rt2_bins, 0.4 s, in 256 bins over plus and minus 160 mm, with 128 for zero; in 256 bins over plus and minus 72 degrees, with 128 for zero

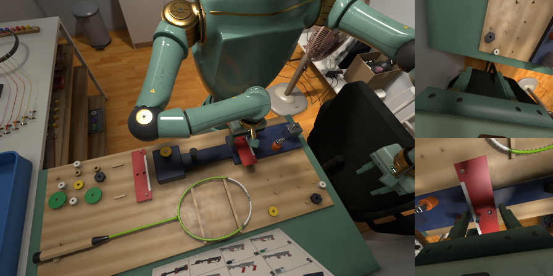R 361 -104 102, 0 -1 -100, -1 -100 1, 66. L 626 167 192, 0 0 -100, -100 1 0, 53. Base. Camera 658 -339 733, -46 16 -87, 28 96 3

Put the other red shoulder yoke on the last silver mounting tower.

0 128 118 160 128 128 128 103 128 128 128 128 128 128 132 128 128 128
